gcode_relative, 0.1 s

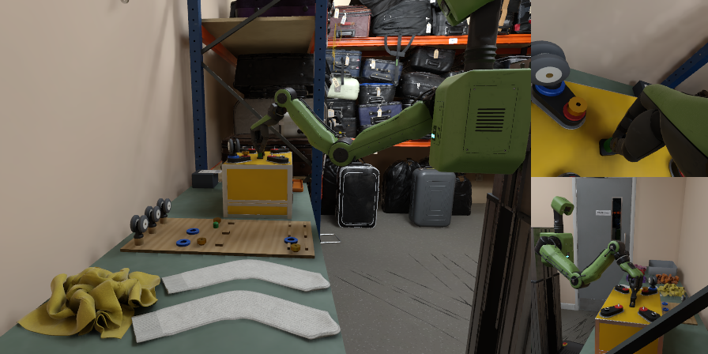R 676 -290 236, 0 0 -100, 93 -37 0, 0, tips 16 41 123, 17 53 124, 7 44 70, -10 41 62. Base. Camera 373 938 391, 22 -95 -20, -97 -22 0

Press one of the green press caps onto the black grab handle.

G91 G1 X0.1 Y-0.1 Z0.7
